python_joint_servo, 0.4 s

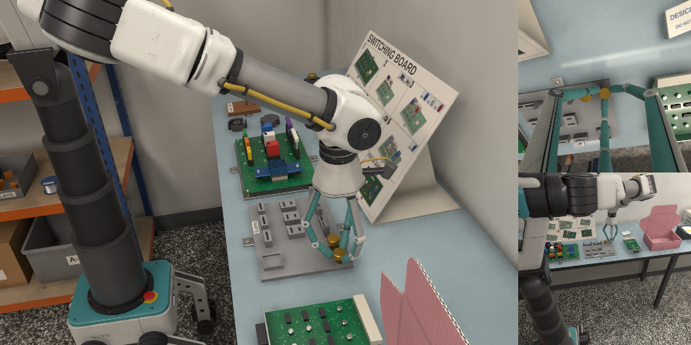R joints 77 56 -112 62 -81 57 -45, 555 -446 18, 0 0 -100, -63 -78 0, 20, tips 0 -16 199, 15 9 199, -14 8 199. Torso joints 488. Base. Camera 388 -1090 616, 5 84 -53, 99 -12 -9
arm.servo_j([1.349, 0.972, -1.960, 1.090, -1.416, 1.000, -0.787])
arm.gripper.move(0.020)
arm.move_thumb(0.000, -0.016, 0.199)
arm.move_index(0.015, 0.009, 0.199)
arm.move_middle(-0.014, 0.008, 0.199)
torso.move(0.488)
base.move(0.000, 0.000, 0.000)

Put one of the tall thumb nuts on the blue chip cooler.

arm.servo_j([1.411, 1.010, -1.955, 1.162, -1.443, 1.055, -0.781])
arm.gripper.move(0.006)
arm.move_thumb(0.000, -0.008, 0.196)
arm.move_index(0.006, 0.003, 0.196)
arm.move_middle(-0.003, 0.002, 0.195)
